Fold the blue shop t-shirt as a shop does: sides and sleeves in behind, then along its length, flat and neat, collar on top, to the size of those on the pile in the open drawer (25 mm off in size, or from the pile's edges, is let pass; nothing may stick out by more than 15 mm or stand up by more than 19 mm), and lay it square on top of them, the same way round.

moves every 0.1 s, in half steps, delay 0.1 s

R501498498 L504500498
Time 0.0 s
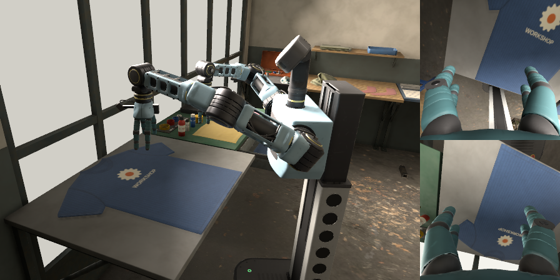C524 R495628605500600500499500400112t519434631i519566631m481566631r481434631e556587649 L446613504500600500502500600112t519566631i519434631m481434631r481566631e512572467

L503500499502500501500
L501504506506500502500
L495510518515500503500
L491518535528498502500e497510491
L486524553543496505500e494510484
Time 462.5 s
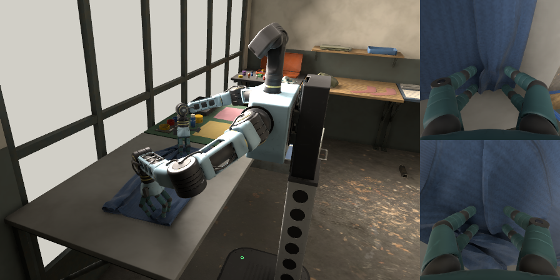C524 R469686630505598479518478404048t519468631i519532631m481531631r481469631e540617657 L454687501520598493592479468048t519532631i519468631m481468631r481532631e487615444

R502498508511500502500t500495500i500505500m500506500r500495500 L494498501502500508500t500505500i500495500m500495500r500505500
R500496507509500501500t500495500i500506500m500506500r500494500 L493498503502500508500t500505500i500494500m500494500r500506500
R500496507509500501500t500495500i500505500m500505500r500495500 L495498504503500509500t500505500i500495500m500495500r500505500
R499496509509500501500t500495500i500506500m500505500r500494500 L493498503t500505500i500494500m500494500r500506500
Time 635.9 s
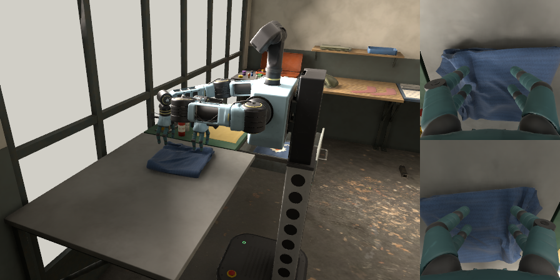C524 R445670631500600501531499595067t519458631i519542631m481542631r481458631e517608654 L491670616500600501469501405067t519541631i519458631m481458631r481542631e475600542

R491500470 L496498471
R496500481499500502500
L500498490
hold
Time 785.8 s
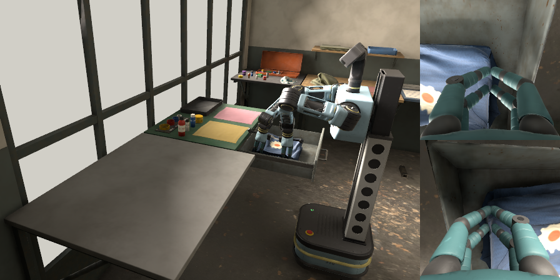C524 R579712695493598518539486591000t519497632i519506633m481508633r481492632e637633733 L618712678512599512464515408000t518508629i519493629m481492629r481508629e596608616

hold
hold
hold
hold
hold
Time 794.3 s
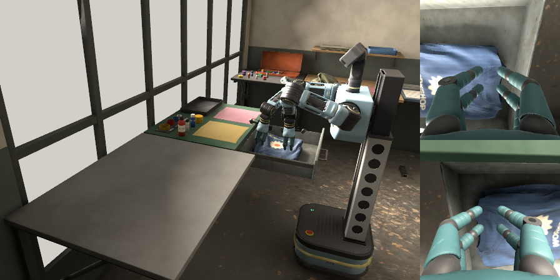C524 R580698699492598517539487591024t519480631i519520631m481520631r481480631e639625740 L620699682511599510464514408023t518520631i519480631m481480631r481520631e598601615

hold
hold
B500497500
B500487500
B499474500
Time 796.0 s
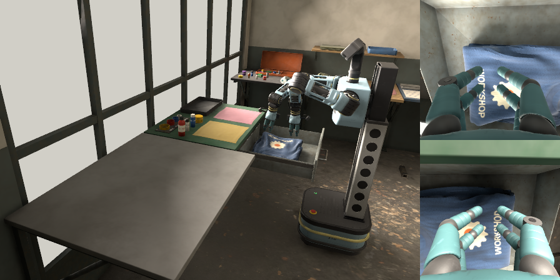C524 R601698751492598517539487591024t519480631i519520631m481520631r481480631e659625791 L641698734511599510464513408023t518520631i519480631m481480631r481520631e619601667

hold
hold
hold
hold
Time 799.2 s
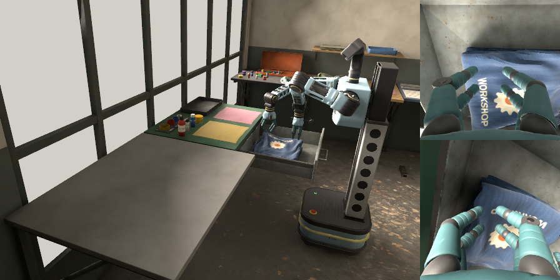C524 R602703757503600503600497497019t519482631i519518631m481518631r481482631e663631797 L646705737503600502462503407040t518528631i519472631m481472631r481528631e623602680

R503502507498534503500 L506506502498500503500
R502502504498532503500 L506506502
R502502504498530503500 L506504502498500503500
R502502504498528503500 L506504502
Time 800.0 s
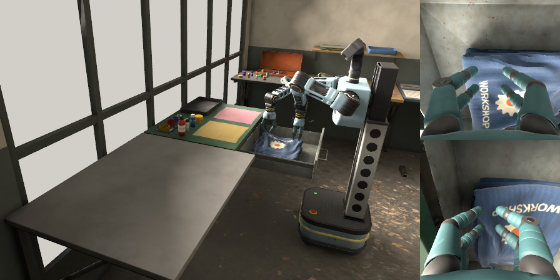C524 R602704758500600500594500465019t519482631i519518631m481518631r481482631e665632800 L647706737500600500462500407040t518528631i519472631m481472631r481528631e624603683

hold
hold
hold
hold
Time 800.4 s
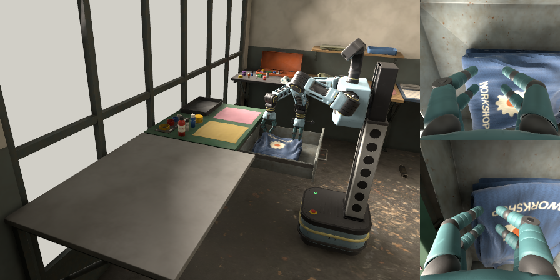C524 R602704758500600500593500462019t519482631i519518631m481518631r481482631e665632800 L647706737500600500462500407040t518528631i519472631m481472631r481528631e624603683

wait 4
R502502501 L501502498
R502506501 L501504498
R501510503 L501508498
R499514502 L503510499
R499516502 L503512499
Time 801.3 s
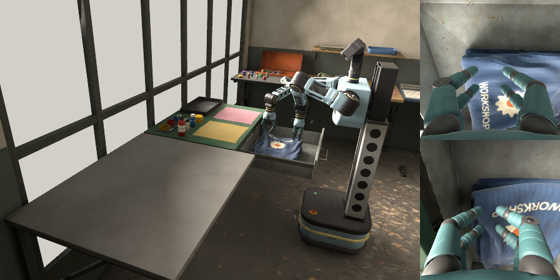C524 R602705759500600500593500462019t519482631i519518631m481518631r481482631e665633800 L647707737500600500462500407040t518528631i519472631m481472631r481528631e624604683

R499516502 L506512499
R501518503 L506512499e505504511
R501518503 L504514501
R501520503 L503514499
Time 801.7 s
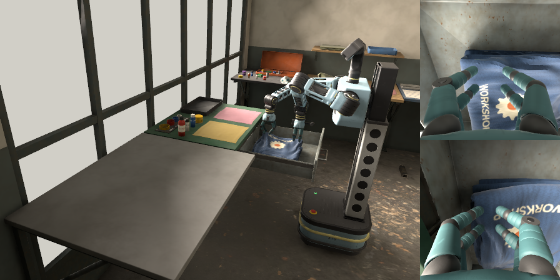C524 R602708759500600500593500462019t519482631i519518631m481518631r481482631e664634799 L648709738500600500462500407040t518528631i519472631m481472631r481528631e625604685

R501520503501500503500 L503516499
R501520503 L503516499
R501518503 L504514501
R501518503 L506512499
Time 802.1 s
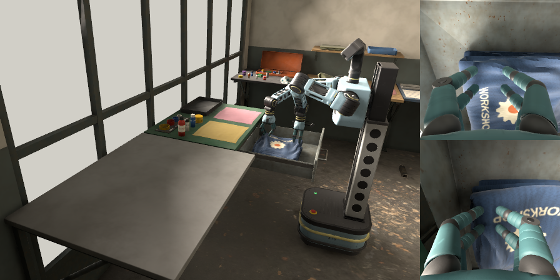C524 R602711760500600500593500462019t519482631i519518631m481518631r481482631e665635799 L648712738500600500462500407040t518528631i519472631m481472631r481528631e625606686

R499516502 L506512499
R499514502 L504510498
R500512500 L503510499
hold
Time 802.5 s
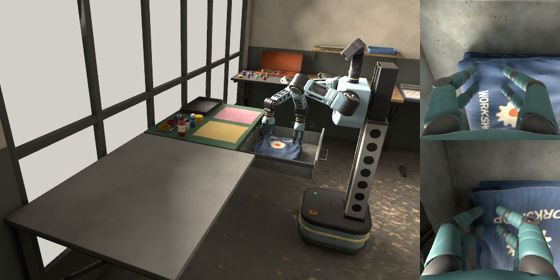C524 R602714760499600500593501462019t519482631i519518631m481518631r481482631e665637798 L649714738500600500462500407040t518528631i519472631m481472631r481528631e625607687

hold
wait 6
R501500498 L501500498
R501502498 L501502498
hold
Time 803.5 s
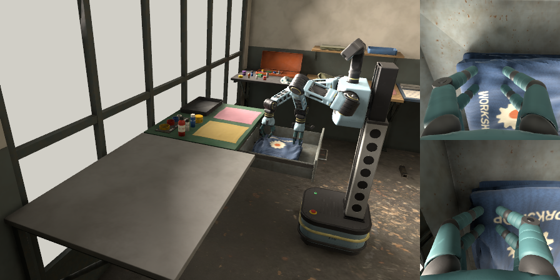C524 R602715760499600500593501462019t519482631i519518631m481518631r481482631e665637798 L649715738500600500462500407040t518528631i519472631m481472631r481528631e625607687

R501502498 L501504498
R501502498 L501504498
R501504498 L501506498
R500504500
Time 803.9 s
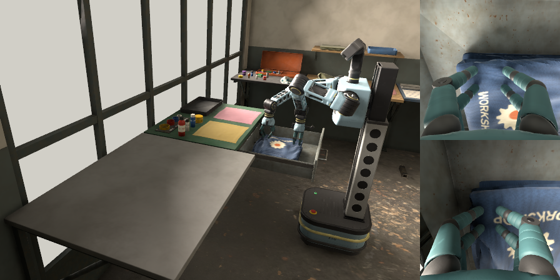C524 R602715760499600500593501462019t519482631i519518631m481518631r481482631e664637798 L649715738500600500462500407040t518528631i519472631m481472631r481528631e625608687

R500504500 L501504498
R501504498 L501504498
L501506498
hold
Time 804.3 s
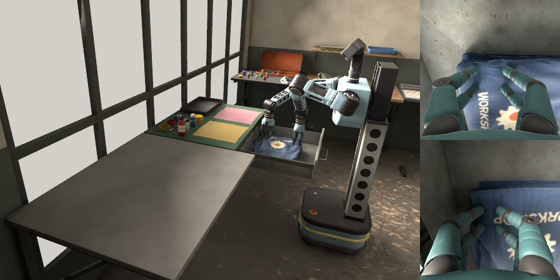C524 R601716760499600500593501462019t519482631i519518631m481518631r481482631e664638798 L649716738500600500462500407040t518528631i519472631m481472631r481528631e625608688

Ri500501500 L500506500
R502502501 Lt501500500
L500506500
hold
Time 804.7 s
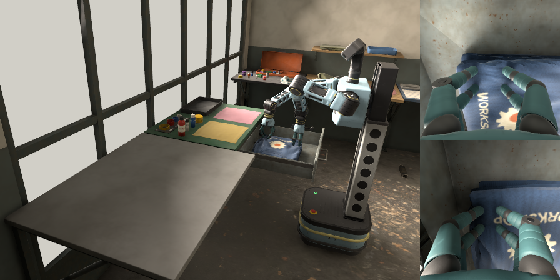C524 R601716760499600500593501462019t519482631i519518631m481518631r481482631e664638798 L649717738500600500462500407040t519528631i519472631m481472631r481528631e625609688

R501502498 L503504499
R501502498t500499500
hold
hold
Rt500499501 Lt499499500
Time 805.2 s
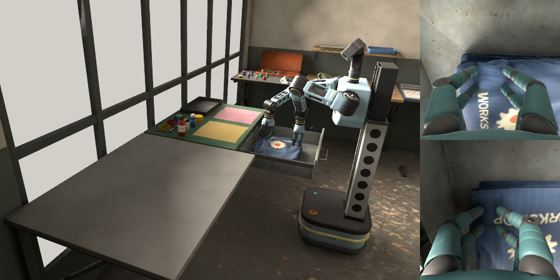C524 R601717760499600500593501462020t519482631i519518631m481518631r481482631e664638798 L649718738500600500462500407039t518528631i519472631m481472631r481528631e625609688

hold
Lm500499500r500501500
Li500499500
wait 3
Rt500500499
hold
R501496498 L501498498t501500500
R501492498 L501494498e491508489
R501488498t500500501 L501490498e487512484
R501484498 L501488498i500499501e487512484
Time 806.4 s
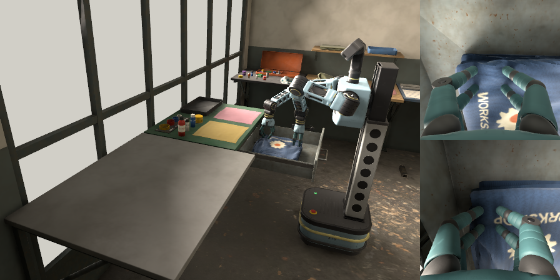C524 R601716760499600500593501462020t519482631i519518631m481518631r481482631e664638798 L649717738500600500462500407040t519528631i519472631m481472631r481528631e625610687

R501482498 L501486498
R500480500499500497500 L500482500i500501500
R503478499 L500480500i500501500
R503476499 L501480498
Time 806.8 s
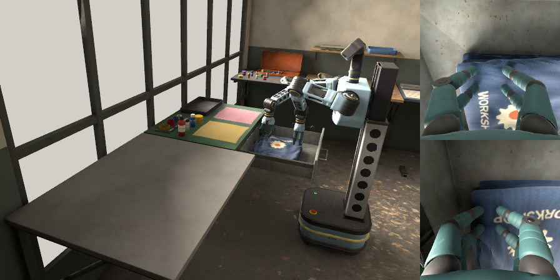C524 R601713760500600500593500462020t519482632i519518631m481518631r481482631e664636798 L649714738500600500462500407040t519528631i519472631m481472631r481528631e624610685

R503476499 L501480498
R501476498 L501480498
R502476497 L501480498
R502478497 L499480497
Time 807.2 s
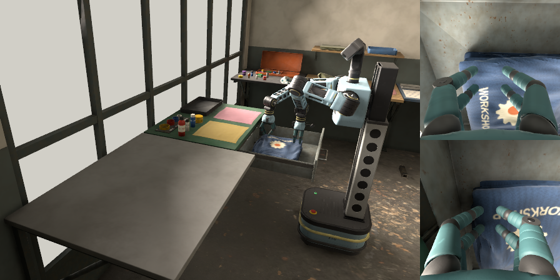C524 R602709760501600500593499462020t519482632i519518631m481518631r481482631e664635799 L649711738500600500462500407040t519528631i519472631m481472631r481528631e623608684

R503478495 L497482498
R504480493 L497482498
R506482492 L497484498
R506482492 L497484498
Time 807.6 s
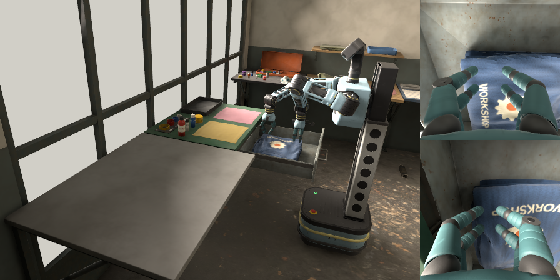C524 R602706759501600500593499462020t519482632i519518631m481518631r481482631e665633799 L648709738500600500462500407040t519528631i519472631m481472631r481528631e623607683

R504484493 L497486498
R504486493 L497488498
hold
hold
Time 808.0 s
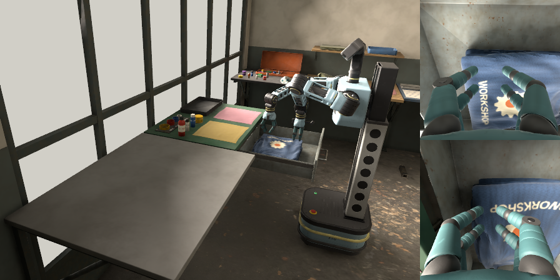C524 R602704759501600500593499462020t519482632i519518631m481518631r481482631e665632800 L648707737500600500462500407040t519528631i519472631m481472631r481528631e623606682

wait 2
R500498493 L498500492
R498498484 L496500485
R497500476 L492500476
R497500472 L492500473
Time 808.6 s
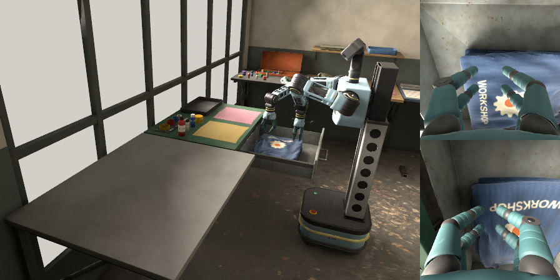C524 R602704757501600500593499462020t519482632i519518631m481518631r481482631e664632799 L647707736500600500462500407040t519528631i519472631m481472631r481528631e622605680

R495500468 L490500469
R495500468 L491500467
R494502467 L489500466e494490477
R494502467 L490502464
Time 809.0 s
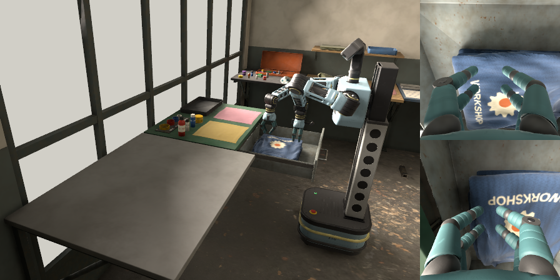C524 R601704753501600500593499462020t519482632i519518631m481518631r481482631e662633795 L645707732500600500462500407040t519528631i519472631m481472631r481528631e621604676

R492504466 L490502464
R492504466501500503500 L490502464
R494506467 L490504464
R494506469 L489504466
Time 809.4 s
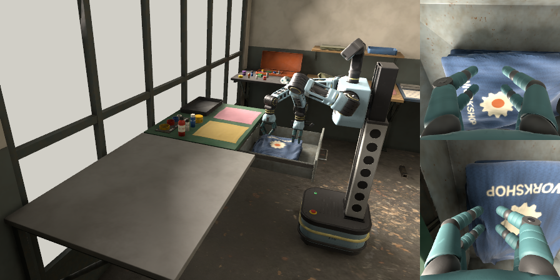C524 R600705747500600500593500462020t519482632i519518631m481518631r481482631e660633791 L643707726500600500462500407040t519528631i519472631m481472631r481528631e620603672

R493508471 L491506470
R492508476 L492506473
R495510479 L492508476
R497510483 L494508477
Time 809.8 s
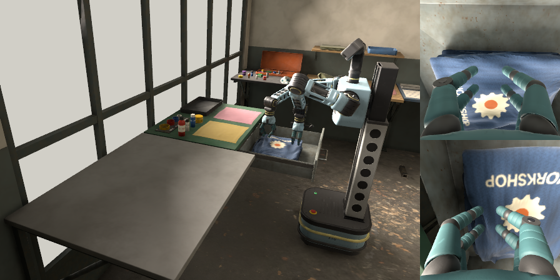C524 R598706743500600500593500462020t519482632i519518631m481518631r481482631e658634787 L642708721500600500462500407040t519528631i519472631m481472631r481528631e619602669

R499510487 L495508482
R498510492 L497508486
R498512496 L500508490
R497514498 L502510494
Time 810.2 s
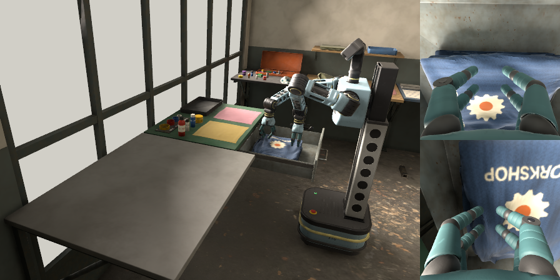C524 R598708741500600500593500462020t519482632i519518631m481518631r481482631e658636785 L641710719500600500462500407040t519528631i519472631m481472631r481528631e618603667

R497516498 L501512496
R496518499 L502514497
R494520501 L502518497e492524497
R496520502 L502518497e490530493
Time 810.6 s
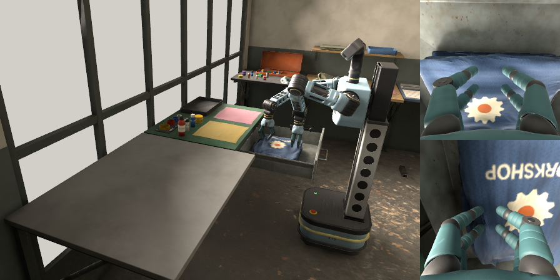C524 R597711741500600500593500462020t519482632i519518631m481518631r481482631e658637784 L641712718500600500462500407040t519528631i519472631m481472631r481528631e618604668

R495520504 L501518498500498500500
R496518502 L501518498
R496518502 L501516498e496522502
R497516501 L503514499e493524496
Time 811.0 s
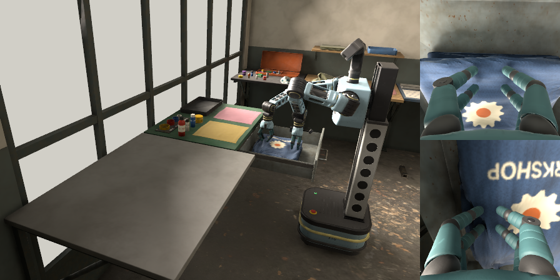C524 R596714741500600500593500462020t519482632i519518631m481518631r481482631e658639782 L641715718500600500463500407040t519528631i519472631m481472631r481528631e617608667

R497510501 L503510499
hold
hold
R502500501
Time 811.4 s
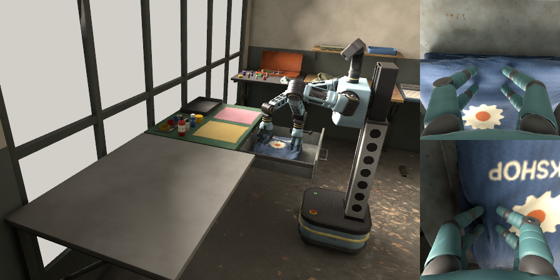C524 R595716741500600500593500462020t519482631i519518631m481518631r481482631e657640781 L641716718500600500463500407039t519528631i519472631m481472631r481528631e616610666

Rt500500499
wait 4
Rt500500501 L500500500
R502500501 L500502500
R502502501
L503504499
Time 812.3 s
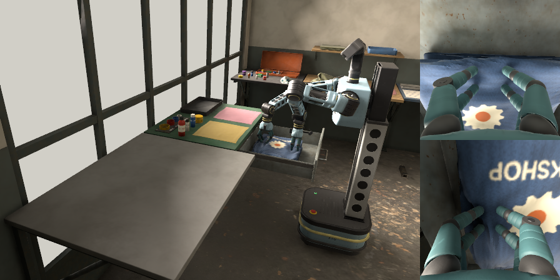C524 R595716742500600500593500462020t519482631i519518631m481518631r481482631e657640781 L641717718500600500463500407039t519528631i519472631m481472631r481528631e616611666

L503504499
L503504499
R501500498t500499500 L500504500
R501502498 L500504500
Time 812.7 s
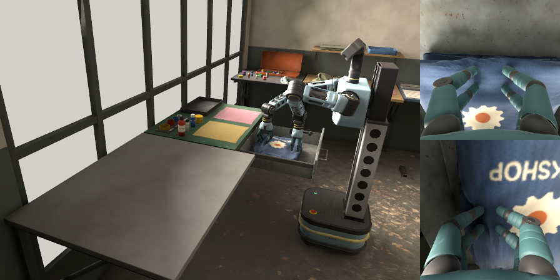C524 R595716742500600500593500462020t519482631i519518631m481518631r481482631e657640781 L641717718500600500463500407039t519528631i519472631m481472631r481528631e616611667

L501504498
L503504499t499500500i500499499
hold
Rt500500499 Lt499501500
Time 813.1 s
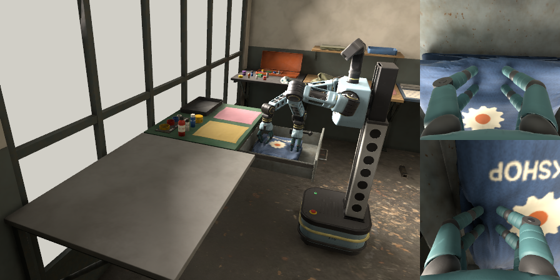C524 R595717741500600500593500462020t519482631i519518631m481518631r481482631e657640781 L641718718500600500463500407039t518528631i519472630m481472631r481528631e616611667

Lr500499500
hold
R502500501t500499500 Lm500501500
Lt501500500i500499501
Rt500499501
Ri500498500m500499500r500502500
R503500499t500503499i500493498m500494498r500507498
Rt500506498i500489497m500490497r500510497
Rt500505499i500492498m500492498
